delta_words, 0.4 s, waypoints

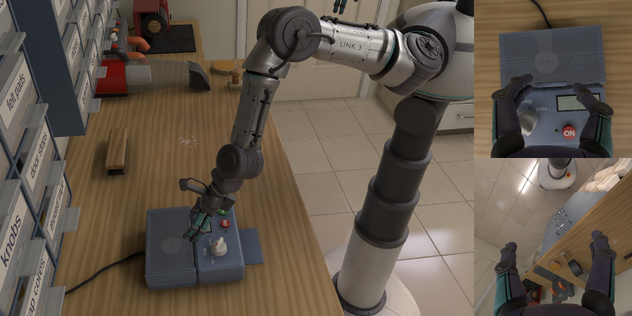R 275 373 1033, 0 100 0, -60 0 -80, 83, tips 0 -50 96, 8 49 97, -8 49 97. L -74 616 536, -51 86 -7, -1 8 100, 47, tips 0 29 96, 8 -28 97, -8 -29 97. Camera 697, 1 64 77, 100 -2 0

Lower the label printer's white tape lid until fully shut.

R right 0 L right 42 up 69 away 6 open 32t500517500i500482500m500482500
